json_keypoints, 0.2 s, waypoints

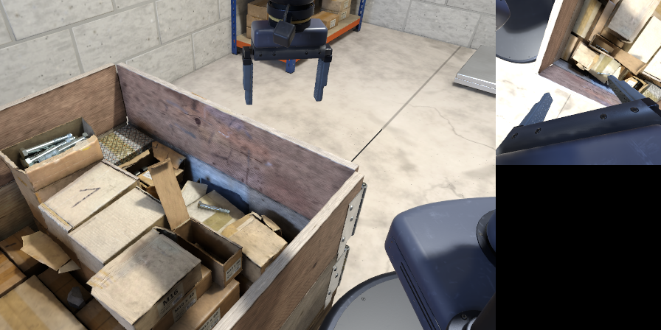R 355 310 553, 0 0 -100, 0 100 0, 110. Camera -231 443 884, 77 -10 -63, -12 -99 1
{"arm": {"points": [354.6, 309.9, 672.7, 354.5, 244.8, 552.8, 354.5, 374.8, 552.6]}}

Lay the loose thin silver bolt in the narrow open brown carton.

{"arm": {"points": [354.6, 309.7, 673.1, 354.6, 264.5, 553.1, 354.5, 354.5, 553.0]}}
